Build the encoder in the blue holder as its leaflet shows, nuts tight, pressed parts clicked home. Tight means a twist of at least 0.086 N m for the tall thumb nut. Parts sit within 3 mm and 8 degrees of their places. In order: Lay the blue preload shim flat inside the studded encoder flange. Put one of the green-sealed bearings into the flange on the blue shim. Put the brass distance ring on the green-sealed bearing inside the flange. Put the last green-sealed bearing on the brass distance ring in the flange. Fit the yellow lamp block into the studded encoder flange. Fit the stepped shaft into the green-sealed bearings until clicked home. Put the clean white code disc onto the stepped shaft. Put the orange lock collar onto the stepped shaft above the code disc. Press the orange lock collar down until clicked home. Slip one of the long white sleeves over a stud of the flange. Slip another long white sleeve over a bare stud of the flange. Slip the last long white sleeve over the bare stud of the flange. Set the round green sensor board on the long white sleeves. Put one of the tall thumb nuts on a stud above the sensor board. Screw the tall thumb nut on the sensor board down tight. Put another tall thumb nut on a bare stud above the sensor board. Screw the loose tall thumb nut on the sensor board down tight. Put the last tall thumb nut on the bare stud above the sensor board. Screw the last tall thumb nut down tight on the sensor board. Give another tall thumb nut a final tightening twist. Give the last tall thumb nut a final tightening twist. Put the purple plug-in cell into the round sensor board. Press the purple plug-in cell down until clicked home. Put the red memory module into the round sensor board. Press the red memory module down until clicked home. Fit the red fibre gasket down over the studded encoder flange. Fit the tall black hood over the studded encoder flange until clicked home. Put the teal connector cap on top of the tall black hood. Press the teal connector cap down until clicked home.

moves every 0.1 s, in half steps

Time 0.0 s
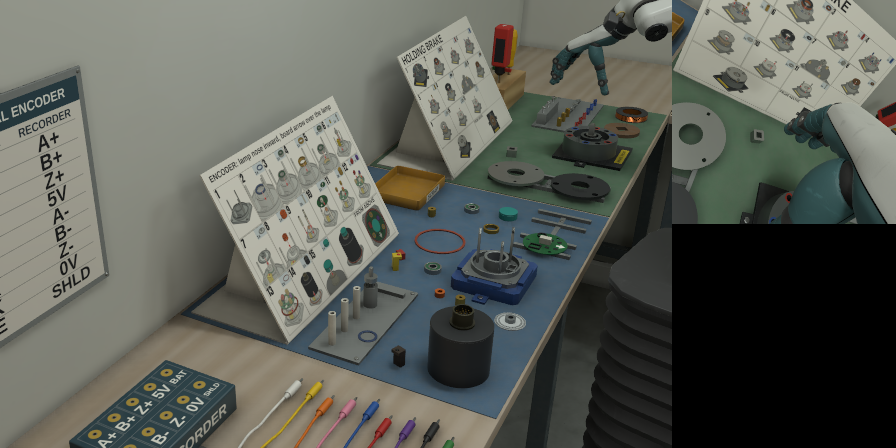C527 R630645693500600500424500565096t515488623i521606624m504606625r487607622l472604602e721576646

R500496496
R500492496
R500484496e504492502
R500472496e504478500
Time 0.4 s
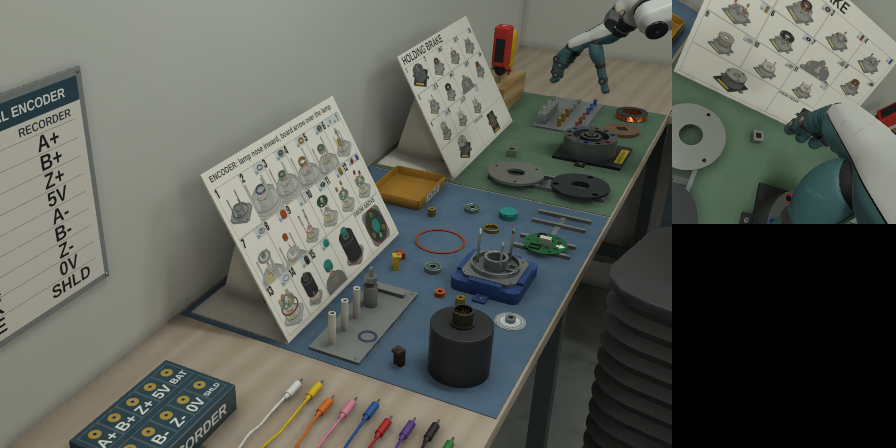C527 R630643693500600500424500565096t515488623i521606624m504606625r487607622l472604602e721574645

R502460496e502464498
R502454496500500500500e498454494
R500444498e493444488
R498444498e491440487
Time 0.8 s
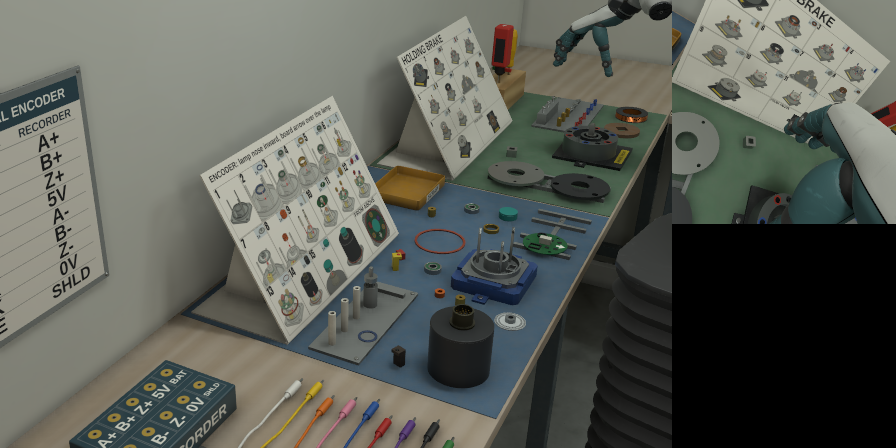C527 R630633693499600500424500565096t515488623i521606624m504606625r487607622l472604602e720563643

R498450498502500500500e494448492
R498454496e498454496
R500454498e498454498
R500454498e496452498
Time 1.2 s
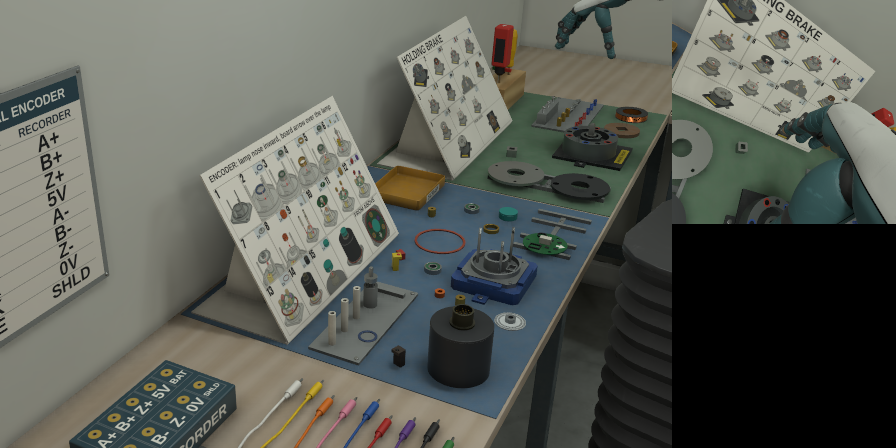C527 R630625693500600501424499565096t515488623i521606624m504606625r487607622l472604602e718551640

R498456498e498456500
R498456496e496456500
R498458498e498458500
R498460498e498460502
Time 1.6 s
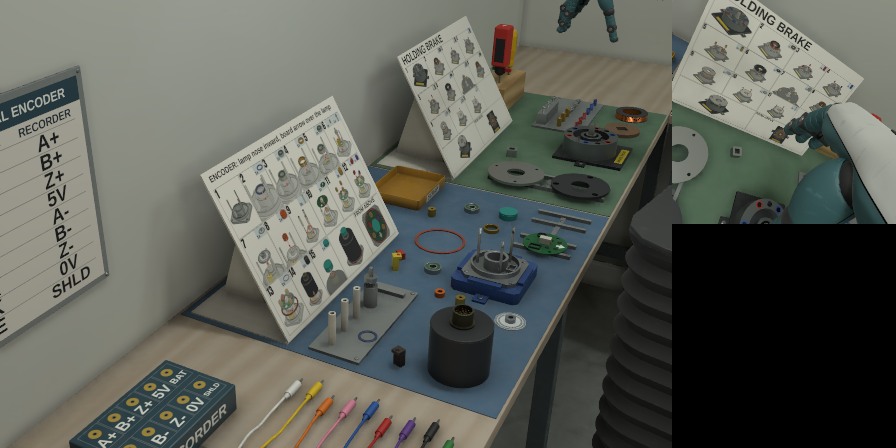C527 R630615693500600501424499565096t515488623i521606624m504606625r487607622l472604602e716541639

R498458498e498458500
R500456498e500458500
R500456498e498458500
R498460498e500462504
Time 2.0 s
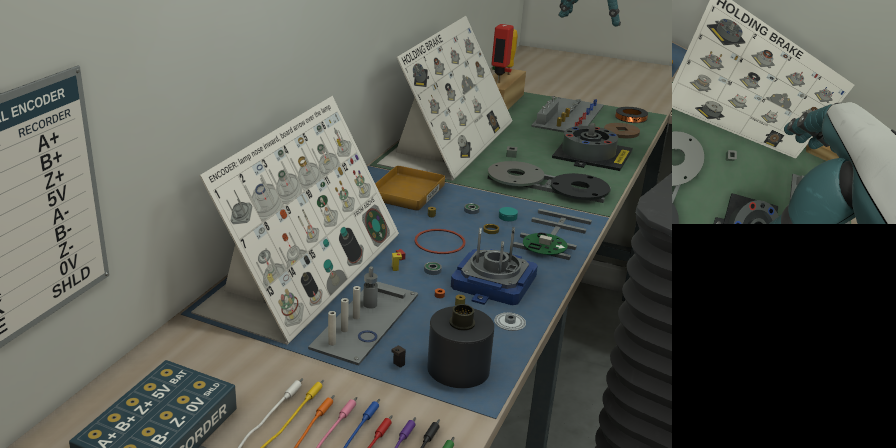C527 R630607693500600501424499565096t515488623i521606624m504606625r487607622l472604602e715531638

R498460498500500500500e500460504
R498458498e500460504
R498458498e500460502
R498460498e500462504
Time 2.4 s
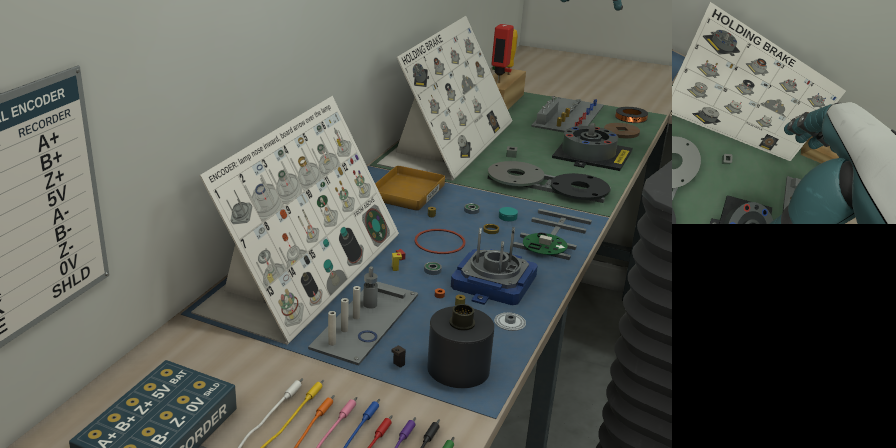C527 R630599693500600500424500565096t515488623i521606624m504606625r487607622l472604602e714522638

R498460498e502462504
R500460498e502464506
R500466498500500500500e507470510
R498476498e509480513
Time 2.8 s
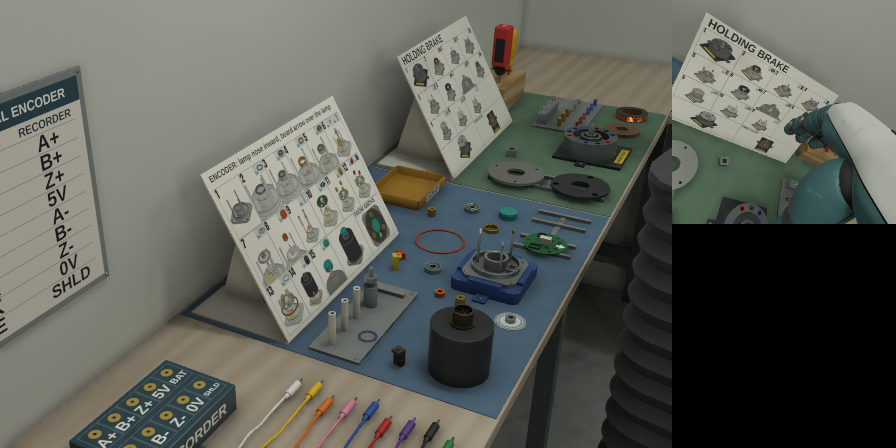C527 R630592693500600500424500565096t515488623i521606624m504606625r487607622l472604602e713514638

Re507492512
hold
R500500496
hold
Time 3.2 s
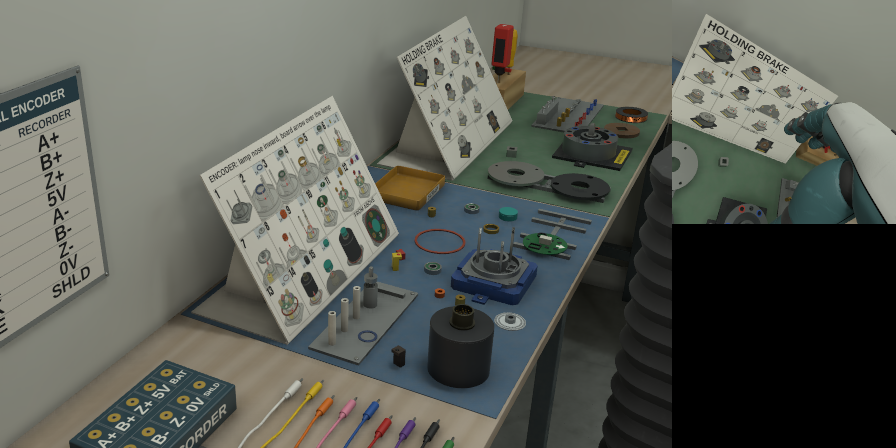C527 R630592693500600500424500565096t515488623i521606624m504606625r487607622l472604602e714513639

hold
hold
hold
Ri498500500m500487500r500495501
Ri496500500m500461491r500472499l501485506
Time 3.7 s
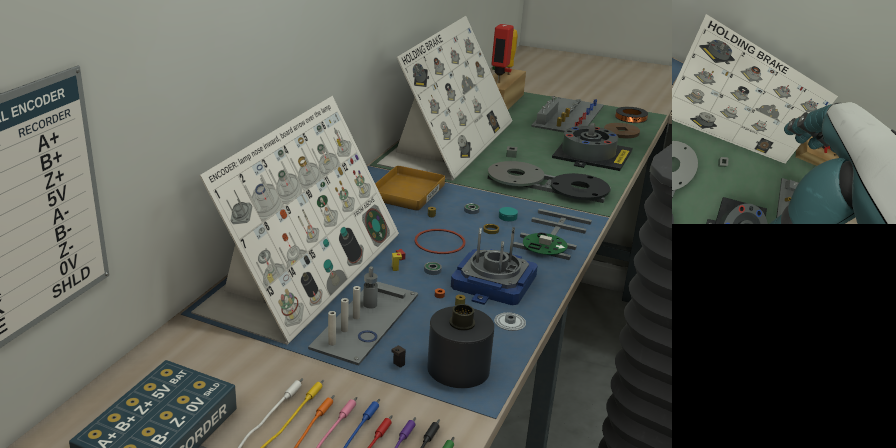C527 R630591693500600500424500565096t515488623i521606624m504606625r487607622l472604602e714513639

Ri495500500m501444468r501440477l505454502
Rm502454454r502442452l507437477
Ri498500500m502478460r505467448l506453454
Rr502493468l504483460
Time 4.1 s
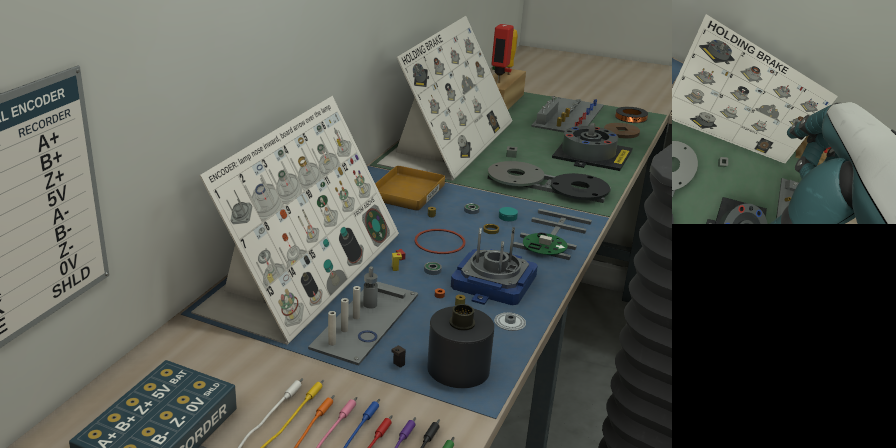C527 R630591693500600500424500565072t515488623i516604624m505546587r490542587l477545593e714513639

Rr500500489l500499479
Rr500500497l501500496
Rl501500496 B500501501
Rl501500498 B499506507
